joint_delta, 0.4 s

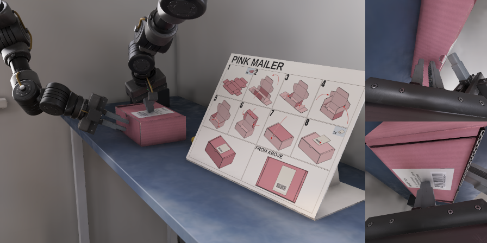R joints 64 9 -109 80 -25 -31 63, 547 44 89, 40 41 -82, -91 24 -33, 0. L joints 37 22 -120 87 58 -36 -34, 464 66 47, 81 -40 -43, 42 -11 90, 12. Torso joints 932. Base. Camera -247 -1058 406, 62 74 -26, 76 -64 -1

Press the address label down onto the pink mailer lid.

R487495490547494458524500 L502500501498494500505501 B500500500
